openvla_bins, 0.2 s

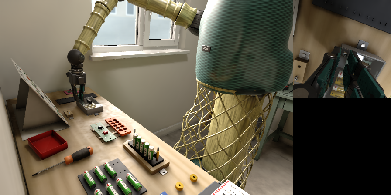R -391 -1 1068, -7 92 38, 75 -20 63, 17. Base. Camera 484, 6 -92 -38

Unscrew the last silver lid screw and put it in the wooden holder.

123 129 126 122 211 162 37 128 128 128
